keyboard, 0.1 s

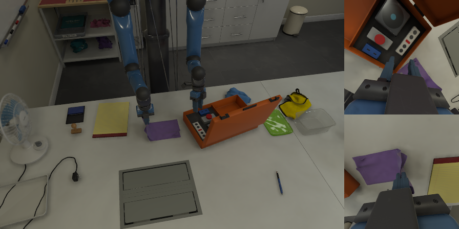R -153 1068 920, 1 100 0, -99 1 -17, 3. L 147 1011 975, 4 97 -24, -61 -17 -77, 40. Base. Camera 1182, 0 74 67, 100 0 0

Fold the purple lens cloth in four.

R> d10 r1 w1 L> d6 w2 e2 l1
